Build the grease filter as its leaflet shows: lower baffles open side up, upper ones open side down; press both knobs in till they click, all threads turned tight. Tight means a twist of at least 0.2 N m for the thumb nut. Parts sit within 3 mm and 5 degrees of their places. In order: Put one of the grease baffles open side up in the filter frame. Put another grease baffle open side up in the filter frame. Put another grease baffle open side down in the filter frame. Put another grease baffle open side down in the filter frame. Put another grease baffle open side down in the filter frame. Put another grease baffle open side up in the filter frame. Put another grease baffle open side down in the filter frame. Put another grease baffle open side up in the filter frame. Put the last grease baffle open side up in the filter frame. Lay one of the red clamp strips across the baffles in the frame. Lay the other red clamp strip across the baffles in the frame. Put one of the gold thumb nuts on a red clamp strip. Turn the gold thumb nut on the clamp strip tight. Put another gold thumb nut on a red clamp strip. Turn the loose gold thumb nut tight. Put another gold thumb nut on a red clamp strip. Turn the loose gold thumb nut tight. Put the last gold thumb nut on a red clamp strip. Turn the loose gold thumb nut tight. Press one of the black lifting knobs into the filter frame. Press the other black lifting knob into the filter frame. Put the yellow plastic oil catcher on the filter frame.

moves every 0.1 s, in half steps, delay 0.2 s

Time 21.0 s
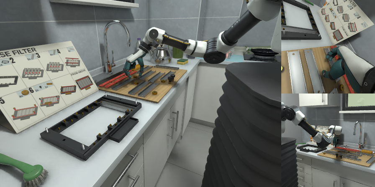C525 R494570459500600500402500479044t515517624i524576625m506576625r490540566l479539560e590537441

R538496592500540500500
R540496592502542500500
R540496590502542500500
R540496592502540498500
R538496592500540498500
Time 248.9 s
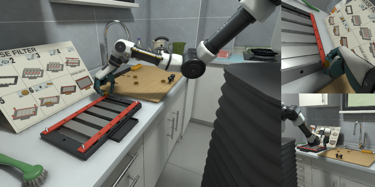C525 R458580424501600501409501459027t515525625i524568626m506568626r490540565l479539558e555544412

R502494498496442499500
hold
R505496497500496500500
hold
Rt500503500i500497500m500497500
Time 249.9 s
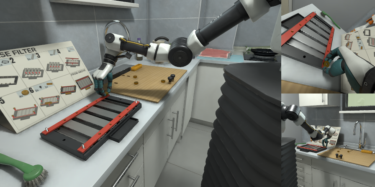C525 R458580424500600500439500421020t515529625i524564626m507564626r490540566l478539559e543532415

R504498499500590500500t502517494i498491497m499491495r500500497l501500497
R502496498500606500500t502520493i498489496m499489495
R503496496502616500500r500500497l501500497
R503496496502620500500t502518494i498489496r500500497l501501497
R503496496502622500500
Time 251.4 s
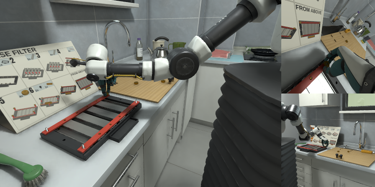C525 R458580423500600500510500599016t515531624i524562625m506562625r490541557l478541552e537536383

hold
hold
R502494498500496500500t501510497i499495498m500495498
R502494498500490500500t500499500i500499500m500499500
R502494498500472500500t500498500i500502500m500502500
R502496498500448500500t500496500i500504500m500504500
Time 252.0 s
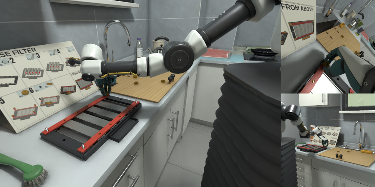C525 R458580423500600500521501598017t515531624i524563625m506562625r490542556l478542551e532530383

R504496499500418500500i500504500m500504500
R504498499500392500500m500503500
R504496501500380502500m500502500r500498502l500499501
R502496500502374502500r500498506l501498506
R502496500502372502500r500499506l500499504
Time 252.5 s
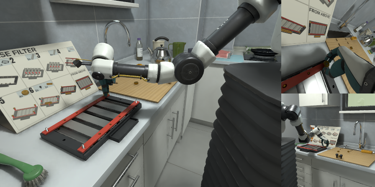C525 R458580423501600499471501596026t515526624i524567625m506567626r490542556l478542551e544542385

R502496498500374502500r500500504l500499503
R502496498498376500500r500500502l500500502
R500496498498378500500i499501500r500500502
R500496500498380500500r500500502
R500494500498382502500r500500502l500500502
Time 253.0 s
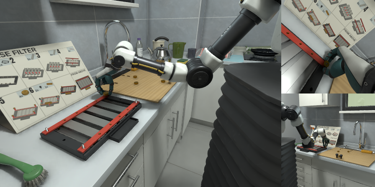C525 R459580424501600500403501525027t515526624i524567625m506568626r490540562l478540556e557550400

R502494500498388502500r500500502
R500496498498394502500
R500494498496410499500l501500501
R500494498496444499500
R502494498498476500500
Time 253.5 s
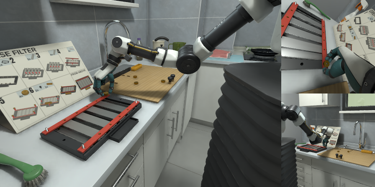C525 R458580424500600501423501436027t515526624i523568625m506568625r490540565l478540558e550538415

Rl500499501
R504494499
Rt500502500i500498500m500497500
R503496496500502500500t500504500i500495500m500495500
R503496496500506500500m500495500
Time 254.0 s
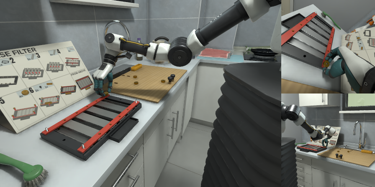C525 R458580424500600500441500419027t515526624i523568625m506568626r490540566l479539560e543532415

R502496498500522500500t500504500i500495500m500494500
R502496498500544500500t500499500i500495500m500500499
R504498499500566500500t500504499i500498499m500497498
R504498499502582500500t501512497i499495498m500494497r500500498l500501498
R504498499502590500500t502519494i498492497m500490496r500500497l501500497
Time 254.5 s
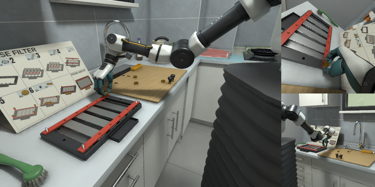C525 R458580424500600500431500428020t515529624i524564626m506563626r490540566l479539560e547535416

R502496498500594500500i498490497m500489496l501501497
R502496498500596500500t502517494i498489497r500500497l501501497
R502496498500596500500m499489496r500500497
R503496496502596500500l500500498
R502496498502594500500r500500497l500500498
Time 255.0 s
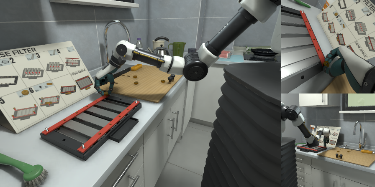C525 R458580424500600499400500491017t515532624i524564625m507563625r490540562l479540556e558547408

R502496498502570500500
R502496498502536500500r500501497l500501498
hold
hold
R502496498500496498500t501516495i499491497m500491497l500500499
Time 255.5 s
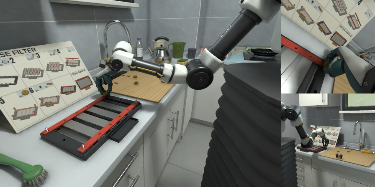C525 R458580424500600500414500551017t515531624i524563625m506562625r491540558l479540553e556550395

R502496498500490498500t500507498i499496499m500496499
R502496500500472500500t500499500i500501500m500501500l500500501
R502496500500450500500t500497500i500503500m500503500l500500501
R502496498500428500500t499496500i500504500m500504500
R502496498500414500500
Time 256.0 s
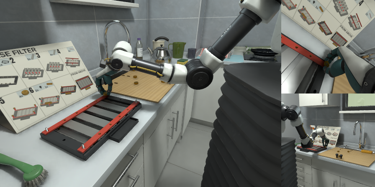C525 R458580424500600500411500546018t516530624i524564626m506563626r491541557l478541552e556550396

R502496498500406502500t500499500
R500494500498404502500m500501500r500500502l500500502
R500494498498404500500t500499500m500501500r500500504l501498503
R500494498498404500500r500499503l500499503
R500494498498404500500r499499506
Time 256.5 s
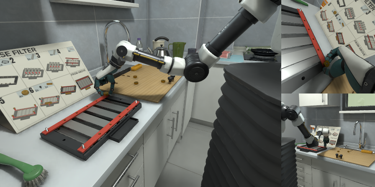C525 R459580424500600501402501480025t515527624i524568626m506567626r491541558l478541553e557546410

R500494498498410502500l500500502
R500492498498440502500
R503494496r500500502l501500502
hold
Rl500500502
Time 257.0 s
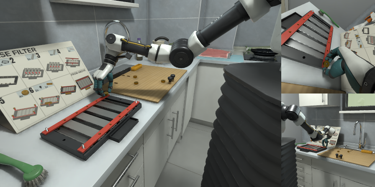C525 R458580424500600500439500421027t515526624i524568626m506568626r490540565l478539557e544533415

hold
hold
hold
R500498498
hold
hold
